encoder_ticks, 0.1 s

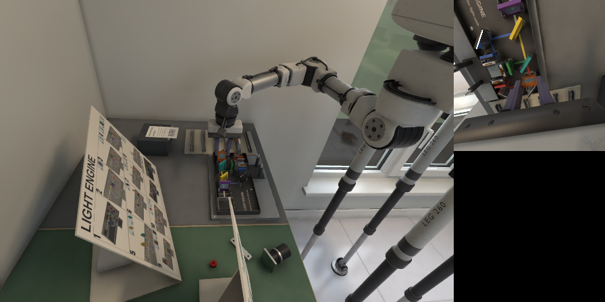R joints 82 94 -93 114 92 -86 -57, 649 -187 880, 0 0 -100, 100 -1 0, 29. Torso joints 629. Base. Camera 751 476 1389, -14 -79 -60, -99 10 10
2976,3114,986,3348,3096,1075,1400,29,629,0,0,2048

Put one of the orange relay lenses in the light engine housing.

2974,3105,965,3348,3079,1091,1403,0,631,0,0,2048
